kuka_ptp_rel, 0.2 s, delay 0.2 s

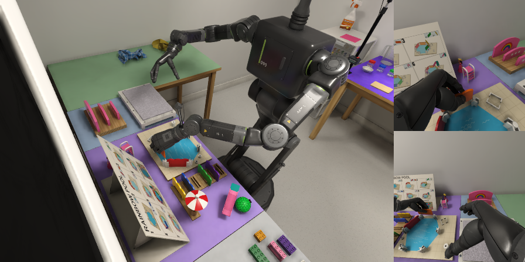R joints -17 64 19 121 74 -50 47, 410 -330 263, 16 62 -76, 97 -25 0, 96, tips 15 -12 123, 21 106 124, 4 106 125, -13 107 122, -28 104 102. L joints 54 8 -68 65 33 -42 63, 587 -93 113, 1 -48 -88, -99 8 -6, 2, tips 16 -37 124, 21 -54 126, 4 -53 125, -12 -51 122, -27 -52 109. Torso joints 381. Base. Camera 884 550 884, -45 -56 -70, -82 56 8

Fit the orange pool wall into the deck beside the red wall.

L: PTP_REL {A1 -0.24, A2 -0.50, A3 -0.06, A4 -0.85, A5 -0.31, A6 0.54, A7 -0.03}
L: GRIP(0.5)
